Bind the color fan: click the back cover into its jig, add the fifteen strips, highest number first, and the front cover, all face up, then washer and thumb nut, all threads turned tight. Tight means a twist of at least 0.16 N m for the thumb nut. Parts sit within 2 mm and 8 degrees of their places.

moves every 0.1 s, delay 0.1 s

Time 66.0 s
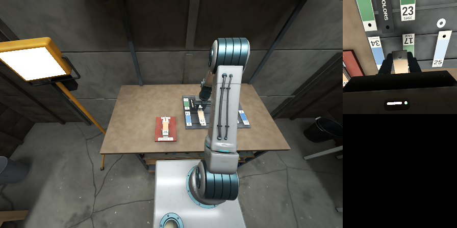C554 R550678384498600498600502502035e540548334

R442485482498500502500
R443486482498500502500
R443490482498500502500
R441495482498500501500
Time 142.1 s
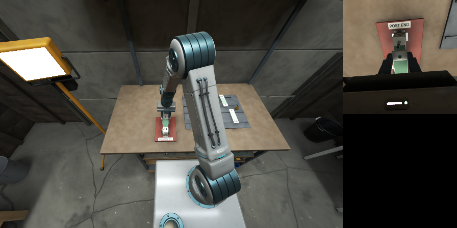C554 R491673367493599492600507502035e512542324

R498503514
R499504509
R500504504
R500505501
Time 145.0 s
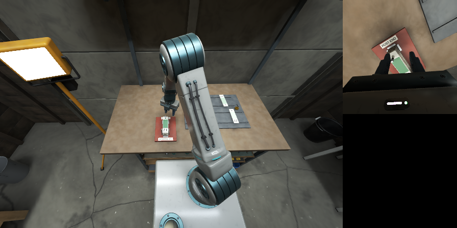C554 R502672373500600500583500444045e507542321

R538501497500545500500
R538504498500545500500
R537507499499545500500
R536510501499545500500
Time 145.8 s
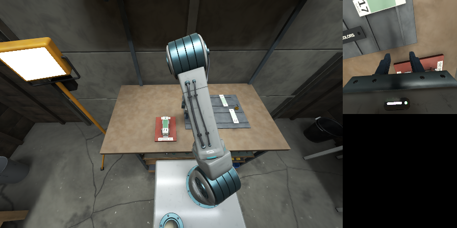C554 R530677372500600500480500402045e510545326

R536513502500545500500e501517516
R535513502500544500500e501518517
R535514502499544500500e504519518
R535514501499545500500
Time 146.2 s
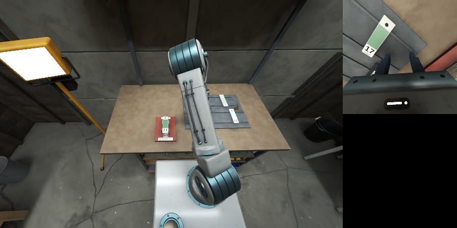C554 R546683373500600500421500439045e512553335

R533514501500543500500
R526510501500536499500
R517507501500526499500
R508503501500514500500
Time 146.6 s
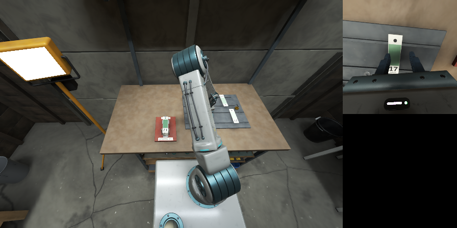C554 R558687373500600499401500490045e514560340

R502501500500505500500
R501500500500501500500
R500500500
hold
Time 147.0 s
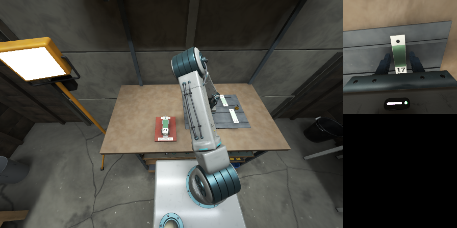C554 R559688373500600499400500498045e514560341

R500503496
R501508488
R502512483
R502513483
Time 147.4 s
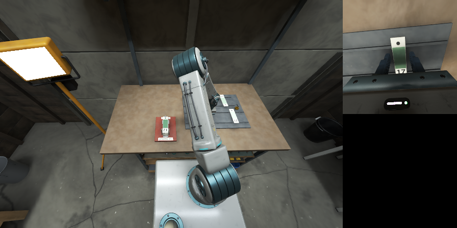C554 R560690370500600499400500498045e516560341

R501512488
R500510492
R500506497
hold
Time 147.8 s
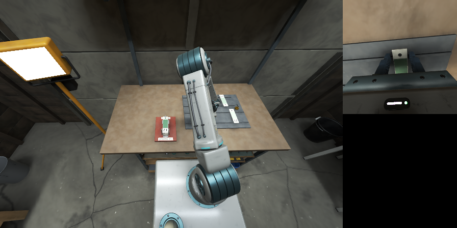C554 R560695366500600499400500498045e519561343

hold
R500500500500500500485
hold
hold
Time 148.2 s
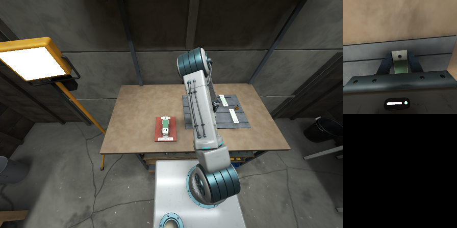C554 R560695366500600499400500498035e519561343

hold
R500499500500500500494
R500494500
R500486500500498500500
R500475500500491500500
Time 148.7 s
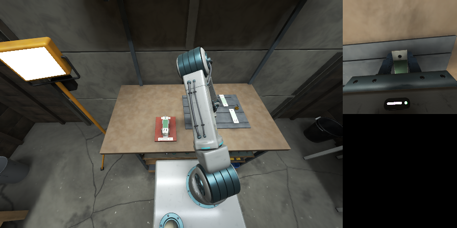C554 R560692366500600500400500497035e518559341

R499468500501482500500
R497465500501470499500
R491468500501461499500
R481475500501456499500
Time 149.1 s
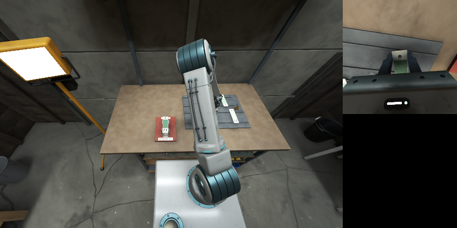C554 R559681366501600501405501468035e517552335

R472482500502455500500
R467489500502455500500
R465492500501455501500
R464494500501455501500
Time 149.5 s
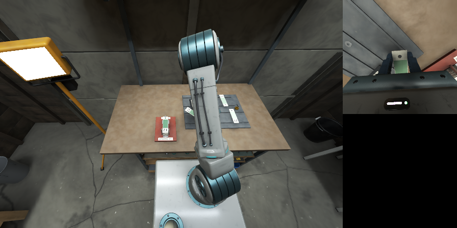C554 R546674366500600503449502414035e518541325

R464494501501456501500
R464494500502456501500
R464495500501455501500
R464495500501455502500
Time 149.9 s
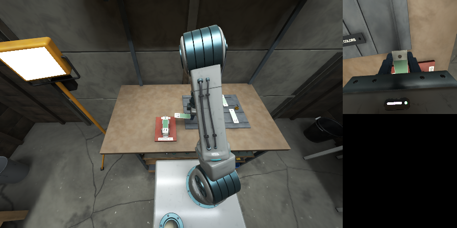C554 R531672366496600503509503400035e518538321

R464496500501456502500
R464497499501456502500
R464499499500455501500
R464501499500455501500
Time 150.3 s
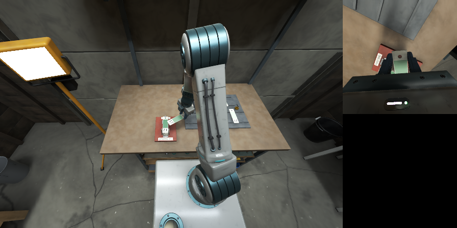C554 R517671366493600500566505425035e518537319

R464503499499456502500
R464503498499456502500
R465503499499457501500
R465503499500464501500
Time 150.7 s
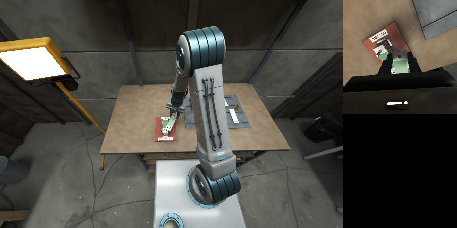C554 R504672366492600495595506470035e517539321

R466503499500474501500e484507504
R473503500500486501500
R481502500
R492501500500499500500
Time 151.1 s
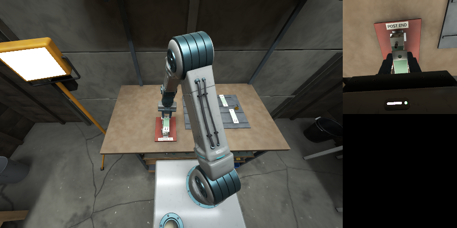C554 R491673366494600492600506501035e511542323

hold
R500500500
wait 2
R500500506
R500501512
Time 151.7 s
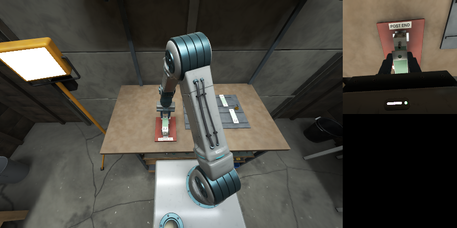C554 R490673366494600492600506502035e510542323

R500503513
R500504509
R500504504
R500506501
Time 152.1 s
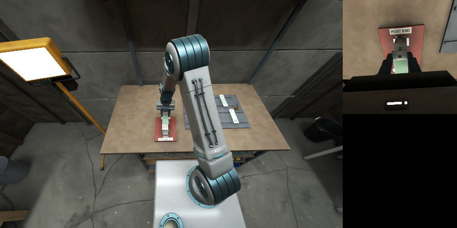C554 R490675370494600492600506502035e510545326

R500508500
R500511500
R500512500
R500512500
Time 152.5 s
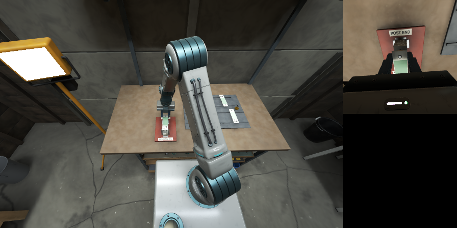C554 R490678371494600492600506502035e509547328

R500511500
R500510500501500499500
R500508500504500496500
R500505500507500493500
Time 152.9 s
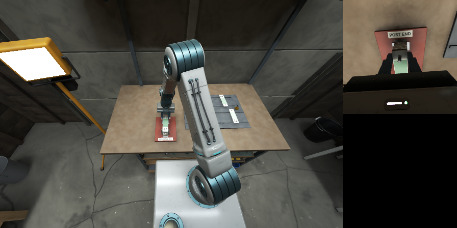C554 R490683370495600493600505502035e507549329

R500502499506500495500
hold
R500501500500500500500
R500501500
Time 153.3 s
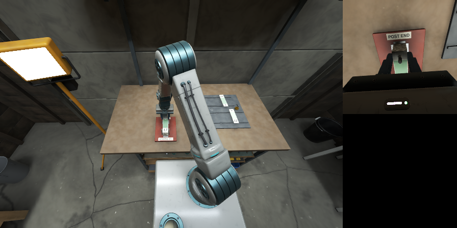C554 R490683371500600500600500502035e502549326

hold
R500501500500500500510
hold
hold
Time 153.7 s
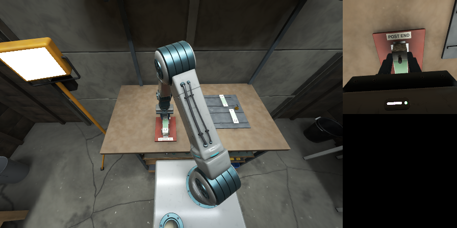C554 R490683371501600500600499502045e502549326

hold
R500496501
R500490503
R503481506500504500500
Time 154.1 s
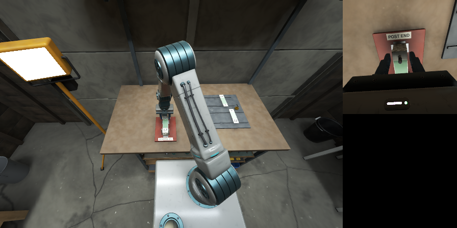C554 R490683371501600500600499502045e502549326

R508473510500511500500
R520473513500522500500
R538483514500532500500
R552493516500538500500
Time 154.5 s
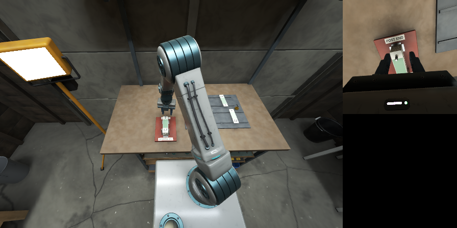C554 R498673376501600500597499475045e506543323

R557498517500540500500
R556501518500540500500
R555504519500540500500
R555506521500540500500
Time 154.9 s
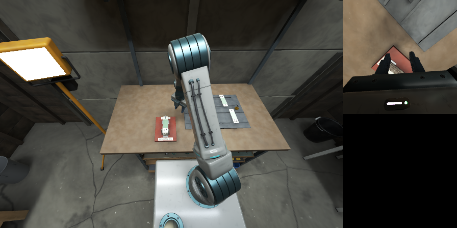C554 R521673383500600500568500427045e512545328

R555506522500540500500
R555507522500540500500
R555507522500540500500
R554507522500540500500
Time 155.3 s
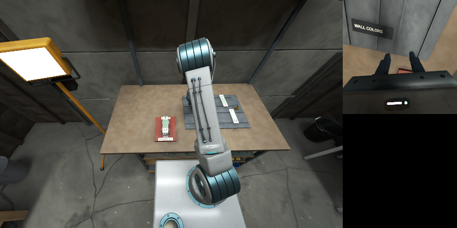C554 R543675391500600499519499402045e519552336

R554507522500539500500
R554507522500539500500
R555507522500540499500
R555506522500540499500
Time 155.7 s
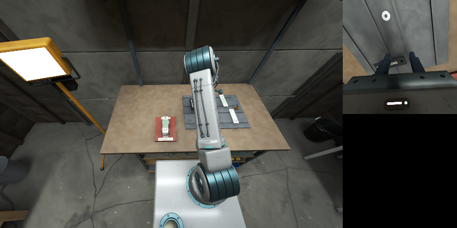C554 R565678400500600499464499407045e526562345

R554506522500540499500
R555507522501540500500
R554507522501540500500
R554508522500540500500
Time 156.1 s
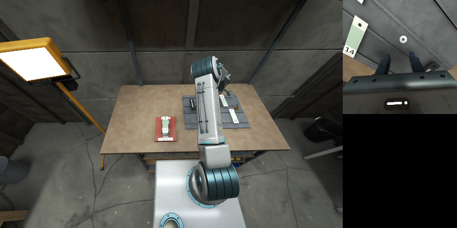C554 R587681408500600499420500440045e536576352

R553511522500540500500
R549514519500536500500
R541515515500529499500
R530512512500518499500
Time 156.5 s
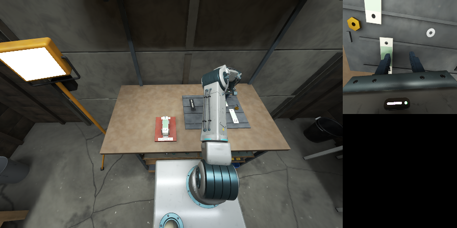C554 R606686416500600498401500485045e551593356

R520509509501508499500
R512504505501502500500
hold
R501500501
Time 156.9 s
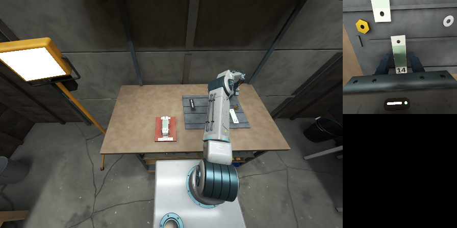C554 R612688418500600499400500493045e557599356

hold
hold
R500506492
R500512484
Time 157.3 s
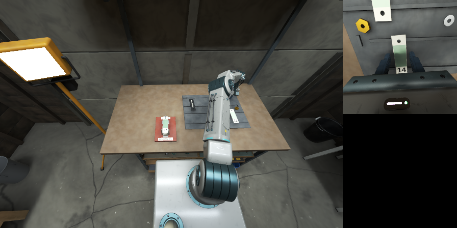C554 R612689418500600499400500493045e557599356

R501515481e490496501
R501513485
R501511490
R500508495
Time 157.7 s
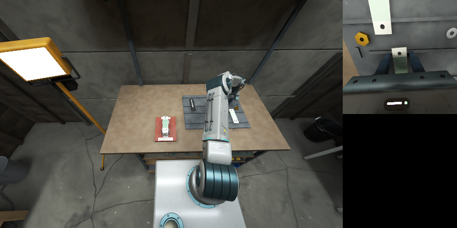C554 R612694412500600499400500493045e555598357

hold
hold
hold
R500500500500500500485
hold
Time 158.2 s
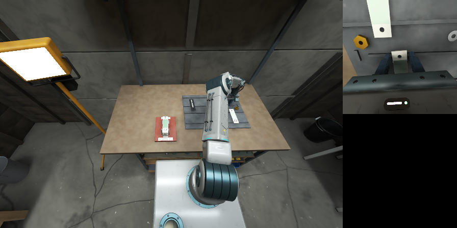C554 R612695411500600499400500493045e554598357

hold
hold
R500497500
R500490500500500500494
R497480499500496500500
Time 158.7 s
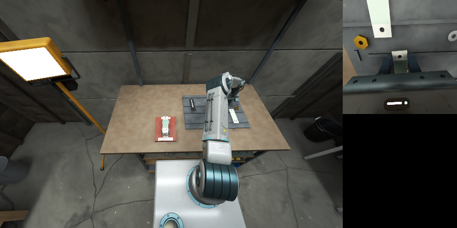C554 R612695411500600499400500493035e554597356

R491471497500488500500
R478470492501478500500
R462477486501469499500
R450486482501463499500
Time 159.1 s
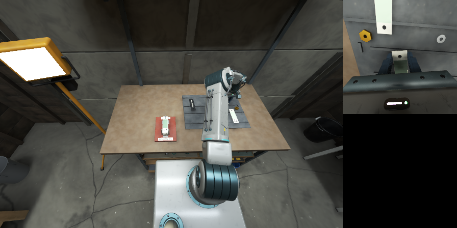C554 R606684409500600500404500472035e546583354

R446490481501460500500
R446491480501459500500
R446491480501460500500
R445492480501460501500
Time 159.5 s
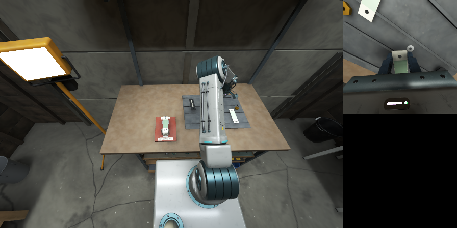C554 R585680401501600502433502426035e534567348

R446492480501460501500
R447492479501460501500
R445491479501460501500
R445492480501460501500
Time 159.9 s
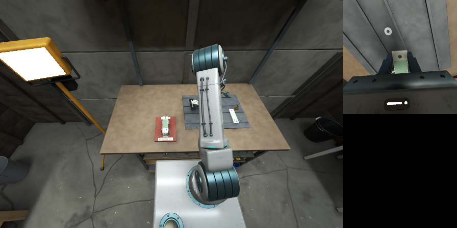C554 R563677393498600504482503402035e528554339

R446492480501460501500
R446492480500460501500
R446491479500460501500
R446492479500460502500
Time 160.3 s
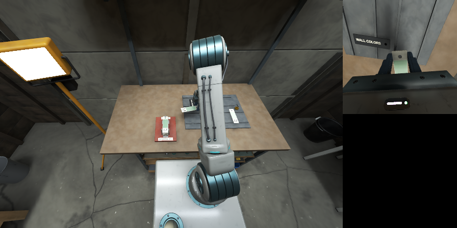C554 R541674385495600502538504407035e524545331

R446492479500460502500e486487483
R446494479499460502500e485491486
R445497479499460501500
R446501478499460501500
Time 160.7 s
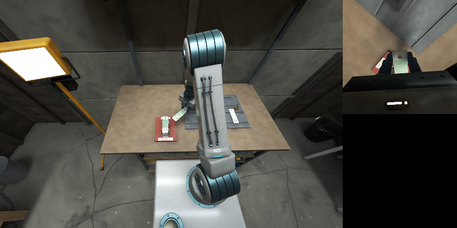C554 R519671377492600498581505442035e518541325

R447503479499460501500
R451505480499465501500
R458505483499472501500
R468504487500482501500
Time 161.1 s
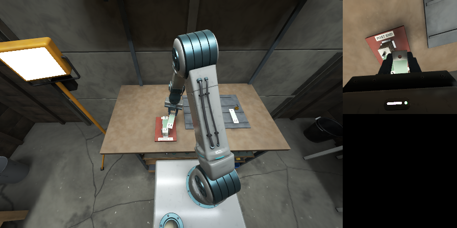C554 R499672369494600493599506490035e512541323

R478502492
R488501495
R495500498
hold
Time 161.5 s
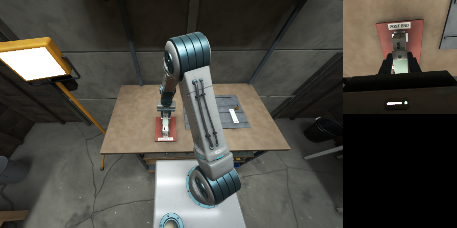C554 R490673366494600493600506502035e509542322

hold
R500501507
R500502513500499500500
R500503514
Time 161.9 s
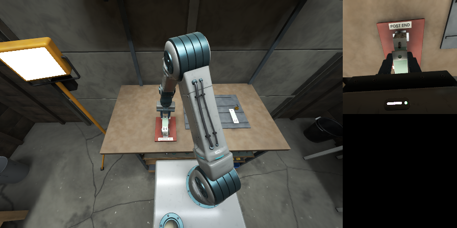C554 R490673368494600493600506501035e509543324

R500503509
R500504503
R500506501
R500508500
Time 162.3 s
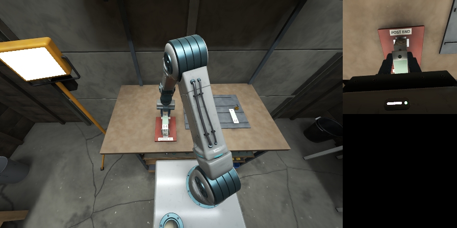C554 R490674371494600492600506502035e509544325

R500509500
R500509500
R501510500
R501510500
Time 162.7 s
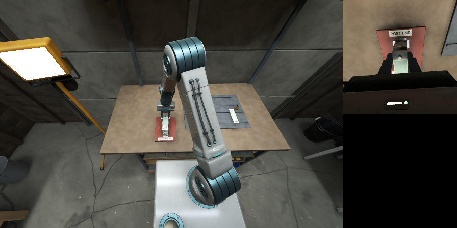C554 R490678371494600492600506502035e508547328

R500510500
R500507500504500496500
R500504500507500493500
R500502500506500494500
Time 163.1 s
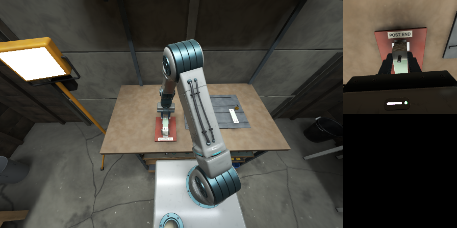C554 R490682371497600496600503502035e504548327

hold
hold
R500501500500500500510
hold
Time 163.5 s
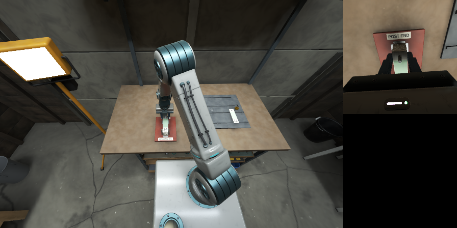C554 R490682371501600499600500502037e502548326

hold
hold
R500499500
R500493502
R501486504
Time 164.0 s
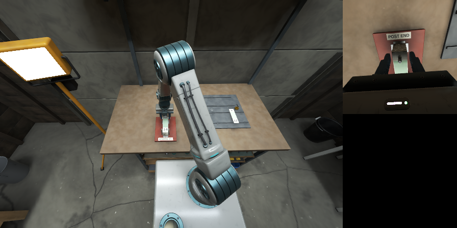C554 R490682371501600499600499502045e502548325

R507477507
R516474508
R534480506
R550490503
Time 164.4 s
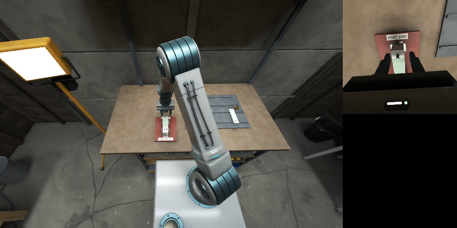C554 R494673373500600500600500503045e507543322

R559497503
R560500503
R559503505
R559505507
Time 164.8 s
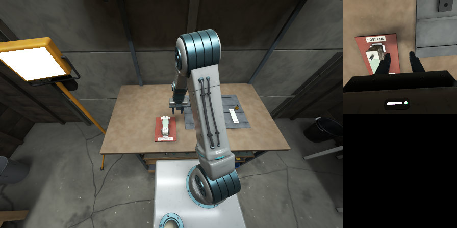C554 R517672374500600499600500502045e521541325

R559506509
R559506509
R559507508
R559507508
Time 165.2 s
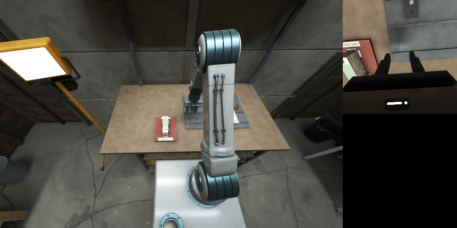C554 R541674378500600499600500502045e535543329

R558507509
R558506509
R558507508
R559506508
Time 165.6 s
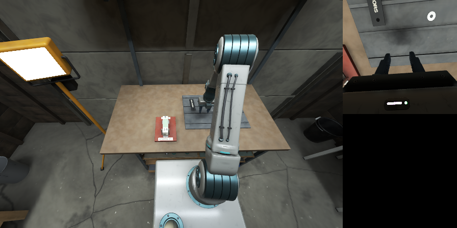C554 R564677381500600499600500502045e549547333

R558507508
R558506509
R558506508
R559507508e530521506
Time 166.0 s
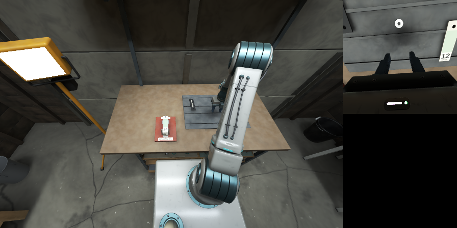C554 R588680384500600499600500503045e563554335

R558510508
R555513508
R548514507
R538514505
